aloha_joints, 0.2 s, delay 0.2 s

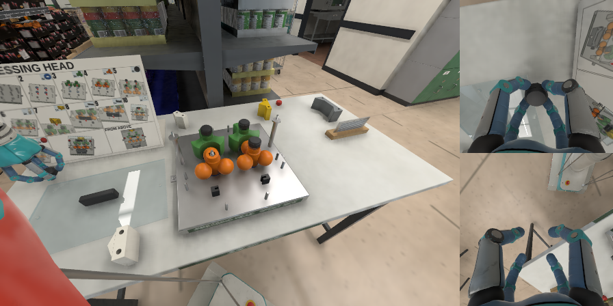R joints 41 70 -53 115 74 -83 1, 381 -340 1015, 0 1 -100, 63 78 0, 54, tips 0 -34 123, 34 0 123, 0 34 123, -34 0 123. L joints 5 97 -79 97 -87 15 83, 116 625 859, 1 0 -100, 12 99 0, 28, tips 0 21 122, 21 0 122, 0 -21 122, -21 0 122. Torso joints 621. Base. Head 30 46. Camera 146 40 1216, 60 35 -72, 50 -87 0
[0.086, 1.696, -1.382, 1.687, -1.523, 0.254, 1.449, 0.23, 0.000, 0.021, 0.122, 0.021, 0.000, 0.122, 0.000, -0.021, 0.122, -0.021, 0.000, 0.122, 0.714, 1.216, -0.934, 2.010, 1.285, -1.444, 0.011, 0.43, 0.000, -0.034, 0.123, 0.034, 0.000, 0.123, 0.000, 0.034, 0.123, -0.034, 0.000, 0.123, 0.621, 0.000, 0.000, 0.000, 0.521, 0.802]

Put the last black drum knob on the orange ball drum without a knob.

[0.135, 1.726, -1.287, 2.009, -2.136, 0.475, 2.046, 0.11, 0.000, 0.006, 0.115, -0.002, 0.000, 0.110, 0.000, 0.001, 0.110, 0.001, 0.000, 0.110, 0.713, 1.217, -0.934, 2.010, 1.286, -1.444, 0.010, 0.42, 0.000, -0.033, 0.123, 0.033, 0.000, 0.123, 0.000, 0.033, 0.123, -0.033, 0.000, 0.123, 0.621, 0.000, 0.000, 0.000, 0.521, 0.802]
